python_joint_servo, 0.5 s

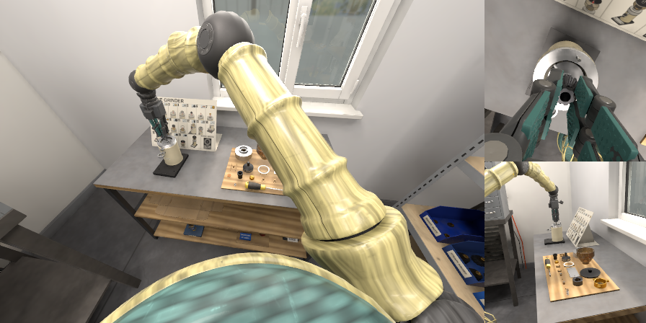R joints 121 -12 35 58 -26 -67 57, 882 186 212, 1 0 -100, -31 -95 -1, 17. Torso joints 614. Camera 129 -21 666, 69 -18 -70, -26 -97 0
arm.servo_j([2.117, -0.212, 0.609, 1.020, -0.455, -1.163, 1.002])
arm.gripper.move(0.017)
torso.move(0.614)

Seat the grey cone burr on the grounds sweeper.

arm.servo_j([2.106, -0.223, 0.586, 1.026, -0.441, -1.138, 1.127])
arm.gripper.move(0.013)
